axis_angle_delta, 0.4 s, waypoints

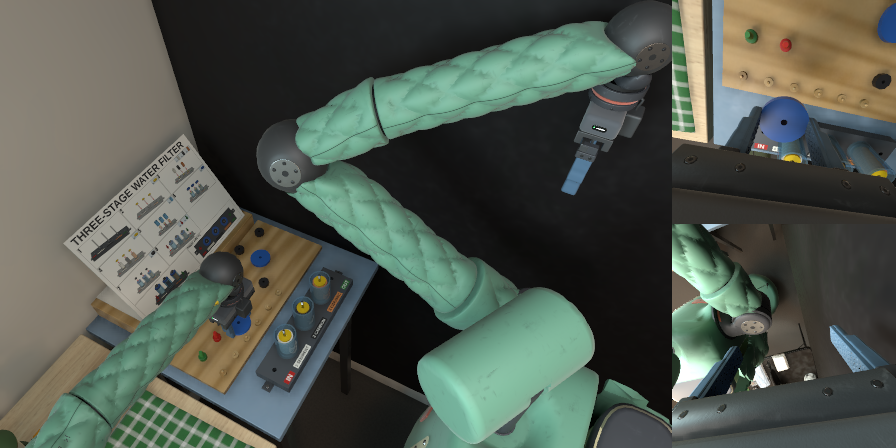R 103 -363 1523, 0 0 -100, 0 -100 0, 110. L 637 -36 1027, 1 0 -100, 6 -100 0, 54. Base. Camera 133 316 2059, 34 -54 -77, -86 -51 -2

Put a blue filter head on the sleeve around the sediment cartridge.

right position: 0.0 -0.1 0.0; rotation: 0.26 -0.97 0.03 0.1
left position: -8.0 -3.6 1.6; rotation: -0.11 0.99 -0.06 0.3; gripper: 5.1
base: 0.0 0.0 0.0
